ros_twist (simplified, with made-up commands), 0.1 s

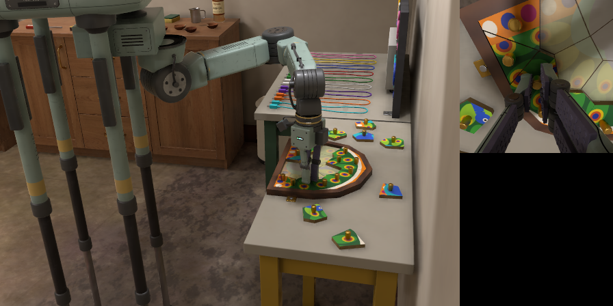R 592 -192 39, 0 0 -100, 57 82 0, 9. Base. Camera 447 -1404 707, -4 90 -44, 100 2 -5

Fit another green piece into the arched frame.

twist: {linear: {x: 0.003, y: 0.004, z: 0.000}, angular: {x: 0.00, y: 0.00, z: 0.00}}
gripper: {position: 0.024}
cmd_vel: {linear: {x: 0.000, y: 0.000}, angular: {z: 0.00}}
